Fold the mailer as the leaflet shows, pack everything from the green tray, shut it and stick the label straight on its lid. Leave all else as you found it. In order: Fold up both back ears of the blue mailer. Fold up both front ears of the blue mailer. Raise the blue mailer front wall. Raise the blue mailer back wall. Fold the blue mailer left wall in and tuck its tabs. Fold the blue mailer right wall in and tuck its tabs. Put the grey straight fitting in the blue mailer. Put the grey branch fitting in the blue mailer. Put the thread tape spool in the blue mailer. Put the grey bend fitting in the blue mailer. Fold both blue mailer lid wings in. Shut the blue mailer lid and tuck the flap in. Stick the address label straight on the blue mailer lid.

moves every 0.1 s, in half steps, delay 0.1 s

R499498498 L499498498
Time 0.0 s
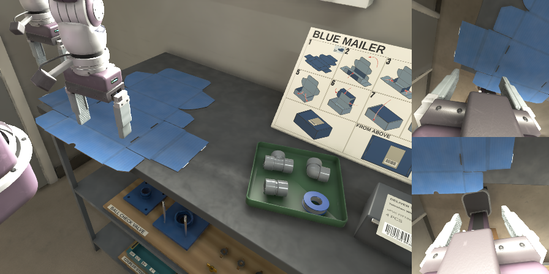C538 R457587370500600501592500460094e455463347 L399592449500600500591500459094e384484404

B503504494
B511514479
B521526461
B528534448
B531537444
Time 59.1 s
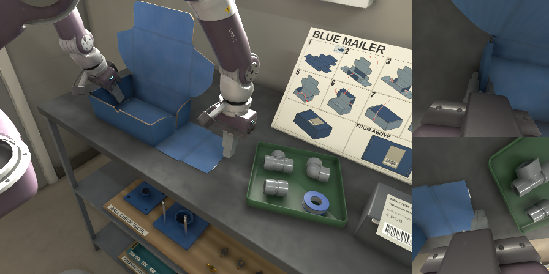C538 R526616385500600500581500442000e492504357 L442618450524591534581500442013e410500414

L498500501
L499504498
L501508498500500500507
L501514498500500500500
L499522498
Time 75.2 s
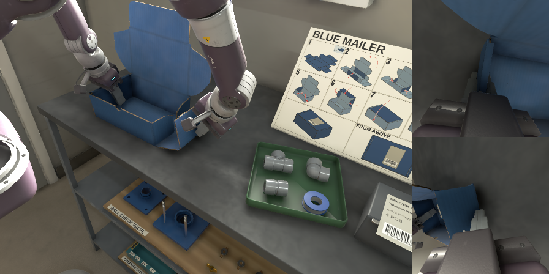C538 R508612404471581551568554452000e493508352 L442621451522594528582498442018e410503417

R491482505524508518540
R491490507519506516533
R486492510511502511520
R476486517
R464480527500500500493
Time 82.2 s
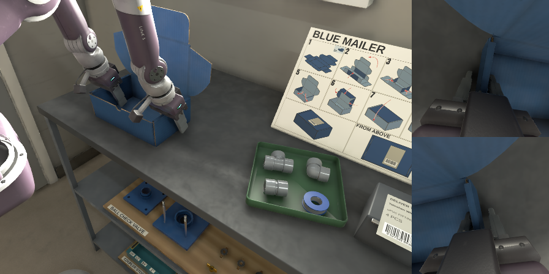C538 R491620419523592532581500441038e467503377 L441621451521594527582498443034e410503417

R501398496 L500396494
R496396487504498499500 L490396488504502499500
R517416472498494501500 L474410497500508500500
R545440460494488502500 L461428509496516499500
R566462453494484502500 L448446521492524500500
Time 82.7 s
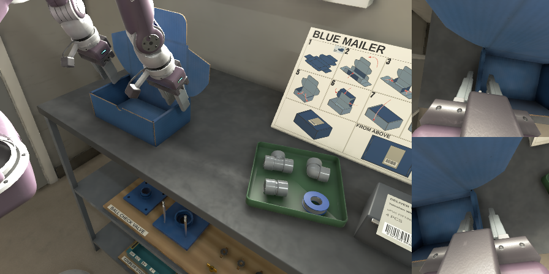C538 R493598415524591534582499443038e465484367 L439597450523593529580499440034e403482410

R576476444492482500500 L435458526490530501500
R576474437492480500500 L425466529490534501500
R572470436492480500534 L425470527492534500500
R571484435488480501500 L433480521492534502500
R570508437484480500500 L446492513491534507500
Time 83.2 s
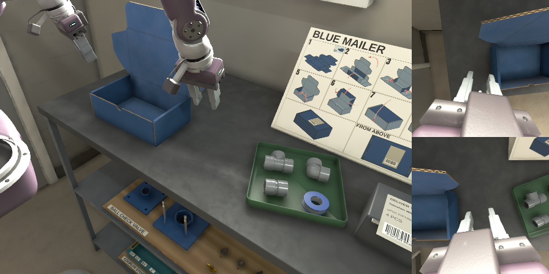C538 R513589401518593532591497458045e475478353 L422586457529594515561493421034e385474413

R557544445479486500500 L460500511490534509500
R545572452475490499500 L469502507491532511500
R542574451475492501500 L482502503496530514500
R547560439476492505500 L498500499499528517500
R555534429481492507500 L517498493502526522500
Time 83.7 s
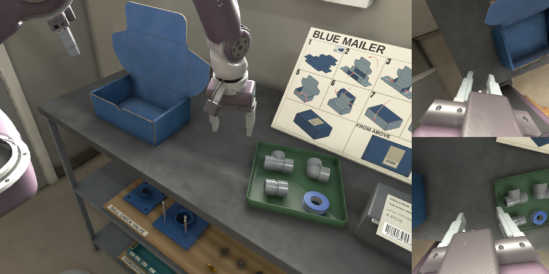C538 R528601387514598515596491472072e488488352 L411585460523597499535491407034e381476418

R561512423488490510500 L529494492505526524500
R565500420491490511500 L535494492506524523500
R563496422491492511500 L536496494506522523500
R549496439492494508500 L522496498504514513500
R536496457493496506500
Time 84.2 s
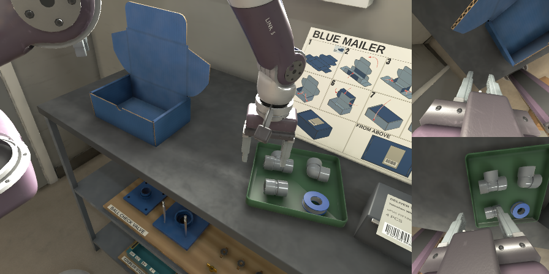C538 R545605367503600504598497482072e500497343 L419584458501600500513500401034e391478416

R518496474495498504500
R506496486 L496500499500500500500
R503496495
L498500499
hold
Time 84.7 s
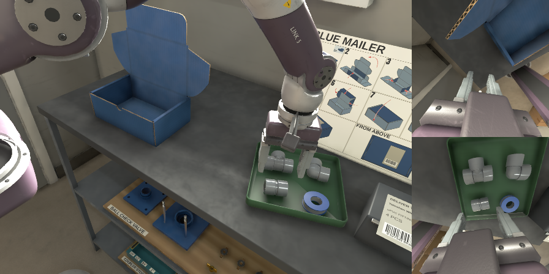C538 R551604360500600500599500484072e504500339 L420584458499600501511501401034e392479416

hold
hold
hold
R496498499
R495498497
R495496497
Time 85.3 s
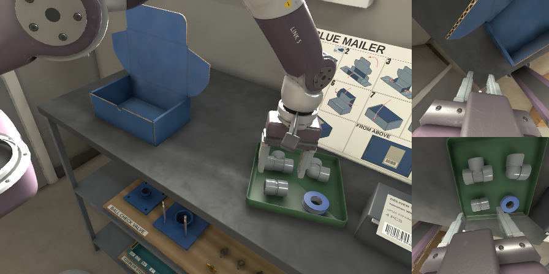C538 R551604360500600500599500484072e503500339 L420584458499600501511501401034e392479416

hold
hold
R503524503500500500503
R505550505
R503560503
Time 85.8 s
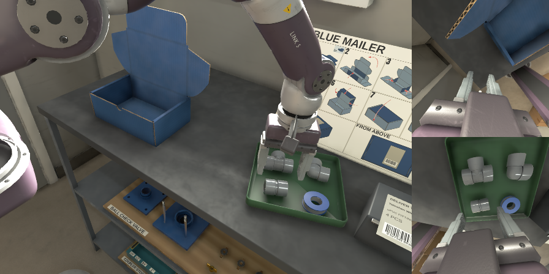C538 R551608360500600500599500484075e504501340 L420584458499600501511501401034e392479416

R498554501
R496544499
R498530499
R498514499
hold
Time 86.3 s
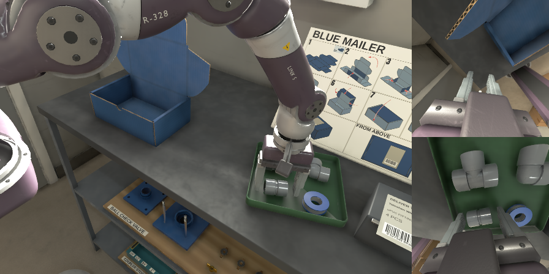C538 R551620360500600500599500484075e508511341 L420584458499600501511501401034e392479416

hold
R498498501500500500495
hold
R498498499500500500495
R498496499
R498496499499500498495
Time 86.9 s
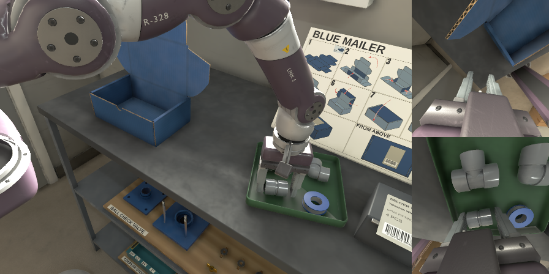C538 R552621361500600500599500484065e508512341 L420584458499600501511501401034e392479416

hold
R498498501500500500495
hold
R498498499500500500495
hold
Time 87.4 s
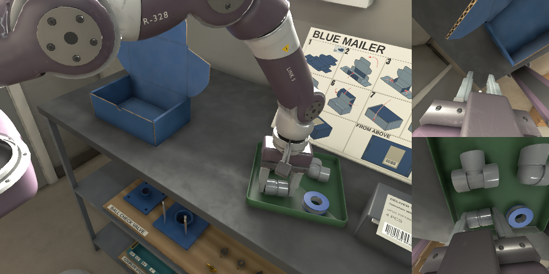C538 R552620361500600500599500484055e508512341 L420584458499600501511501401034e392479416

R498498499500500500495
hold
R498498501500498500495
hold
hold
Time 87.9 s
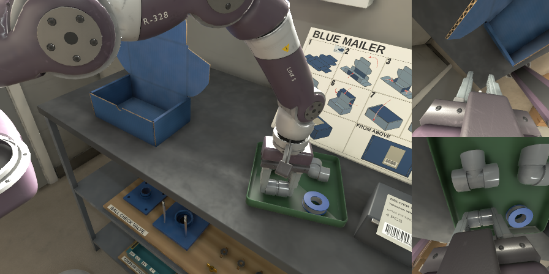C538 R552620361500600500599500485049e508512341 L420584458499600501511501401034e392479416

R496452501
R487410506502502499500
R461412523500508500500
R434438545500516500500
R417460560501520502500
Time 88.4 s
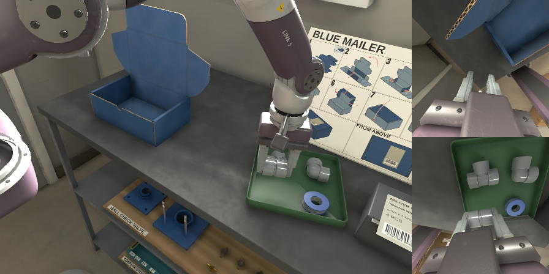C538 R546606364501600500598499481049e503500342 L420584458499600501511501401034e392479416

R412476564501520502500
R410482565499520502500
R408482565501520502500
R408482565501520502500
R408482565501520502500
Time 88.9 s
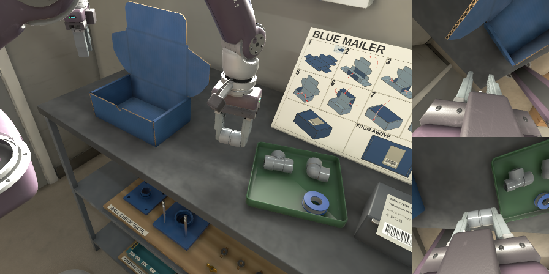C538 R523600382501600500593499463049e489490352 L420584459499600501511501401034e392479416

R408482565500520500500
R410484565500520500500
R408486565501520502500
R409488563502518501500
R409490563
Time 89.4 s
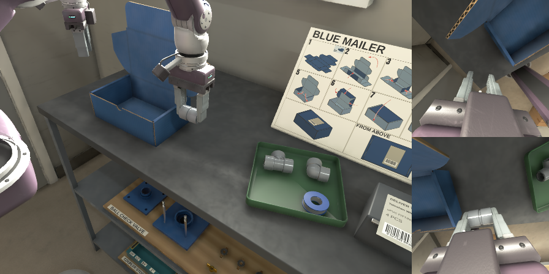C538 R499596400501600499584499446049e474485362 L420584459499600501511501401034e392479416

R408492563
R406496564
R407498561
R408498563
R408498563
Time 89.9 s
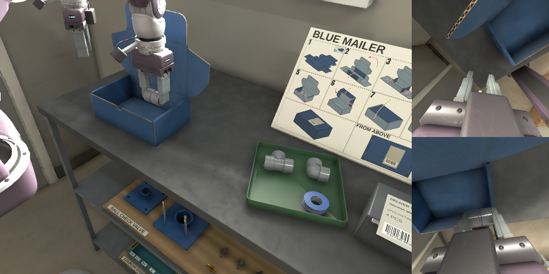C538 R474595417501600500583499444049e460486371 L420584459499600501511501401034e392479416

R408500563
R411508560
R421532551
R435560541
R461584523
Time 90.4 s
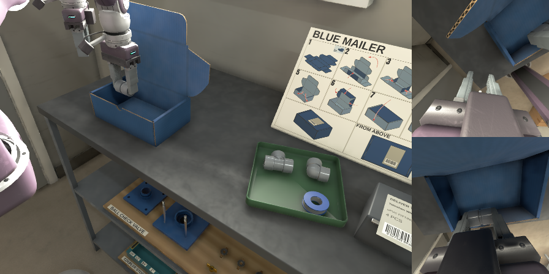C538 R451600432500600500583499444049e446494380 L420584459499600501511501401034e392479416

R486594508
R498580501
R499558498
R499530496
R499508496500500500517
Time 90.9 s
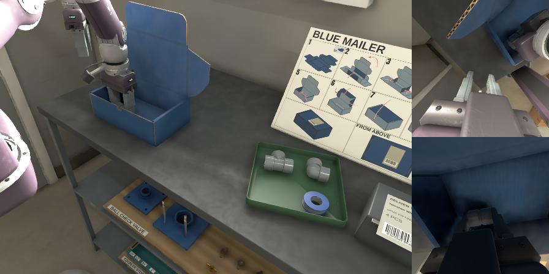C538 R448620435500600500583500444049e444511387 L420584459499600501511501401034e392479416

R501502496
hold
hold
hold
hold
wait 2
